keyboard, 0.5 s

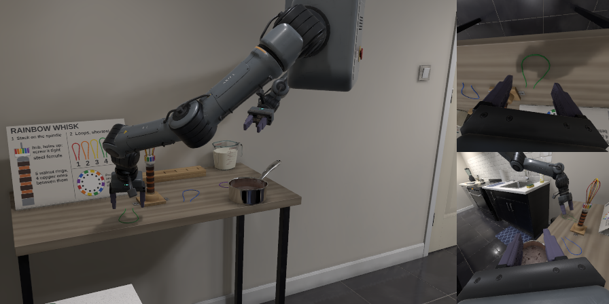R 98 361 1692, -38 29 -88, -92 -7 38, 43. L -319 561 1398, -8 91 41, -98 0 -19, 80. Base. Camera 617, 0 26 96, 100 -2 0

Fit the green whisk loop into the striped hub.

L> a1 f35 l1
